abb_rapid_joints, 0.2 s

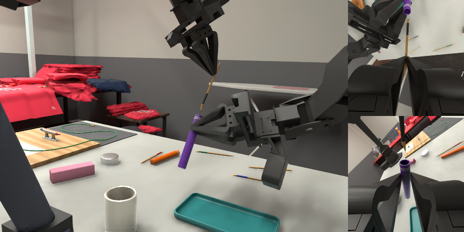R joints 41 16 119 101 57 83, 291 -44 135, -16 95 -27, 82 -2 -57, 14. L joints 59 27 52 1 69 29, 359 -40 247, 26 -45 -85, 54 80 -26, 3. Camera -141 -219 256, 87 45 -20, 47 -88 3
T_ROB_R: MoveAbsJ [41.3,15.7,119.0,101.4,56.9,82.7], vmax, fine, tool0;
T_ROB_R: g_MoveTo 13.9;
T_ROB_L: MoveAbsJ [59.5,27.4,52.3,0.6,69.1,29.2], vmax, fine, tool0;
T_ROB_L: g_MoveTo 2.6;

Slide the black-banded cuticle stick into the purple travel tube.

T_ROB_R: g_MoveTo 9.7;
T_ROB_L: MoveAbsJ [59.5,27.3,52.5,0.5,69.1,29.5], vmax, fine, tool0;
T_ROB_L: g_MoveTo 0.1;
